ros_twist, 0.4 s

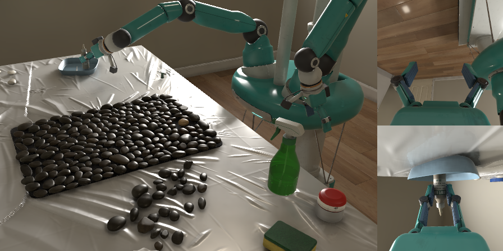R 749 -419 807, 43 -75 -51, 87 50 -1, 27. L 227 391 772, -33 9 -94, -26 -97 0, 96. Camera 1142 1196 1404, -42 -76 -49, -88 47 2

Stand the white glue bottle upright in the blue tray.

right_twist: {linear: {x: 0.000, y: 0.000, z: -0.016}, angular: {x: -0.01, y: -0.01, z: 0.00}}
right_gripper: {position: 0.049}
left_twist: {linear: {x: 0.000, y: 0.000, z: 0.000}, angular: {x: 0.00, y: 0.00, z: 0.00}}
left_gripper: {position: 0.096}
